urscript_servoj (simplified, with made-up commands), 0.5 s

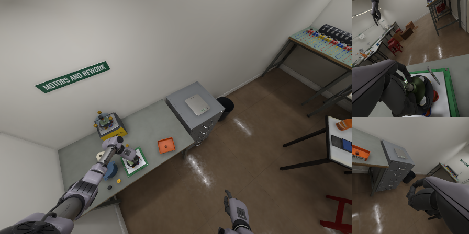R joints -44 -8 134 -2 -53 -7, 231 -251 246, 0 -1 -100, 100 0 0, 0, tips 32 78 94, 26 110 121, 5 41 64, -11 37 59, -27 36 54. L joints 2 25 62 63 -81 -117, 300 386 60, 0 0 -100, 8 100 0, 14, tips 15 -26 108, 23 -65 110, 5 -45 62, -12 -43 56, -28 -40 50. Torso joints 702. Base. Camera 223 21 1019, 47 15 -87, 31 -95 0
right: servoj([-0.7654, -0.1311, 2.3341, -0.0298, -0.9250, -0.1170])
right: rq_move(255)
right: set_thumb([0.032, 0.078, 0.094])
right: set_index([0.026, 0.110, 0.121])
right: set_middle([0.005, 0.041, 0.064])
right: set_ring([-0.011, 0.037, 0.059])
right: set_little([-0.027, 0.036, 0.054])
left: servoj([0.0394, 0.4368, 1.0838, 1.0954, -1.4175, -2.0389])
left: rq_move(217)
left: set_thumb([0.015, -0.026, 0.108])
left: set_index([0.023, -0.065, 0.110])
left: set_middle([0.005, -0.045, 0.062])
left: set_ring([-0.012, -0.043, 0.056])
left: set_little([-0.028, -0.040, 0.050])
set_torso([0.702])
set_base([0.000, 0.000, 0.0000])

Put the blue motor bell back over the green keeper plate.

right: set_index([0.027, 0.110, 0.121])
right: set_middle([0.005, 0.040, 0.064])
right: set_ring([-0.011, 0.038, 0.058])
left: rq_move(197)
left: set_thumb([0.015, -0.021, 0.108])
left: set_index([0.023, -0.072, 0.110])
left: set_middle([0.005, -0.044, 0.071])
left: set_ring([-0.012, -0.041, 0.063])
left: set_little([-0.028, -0.038, 0.057])
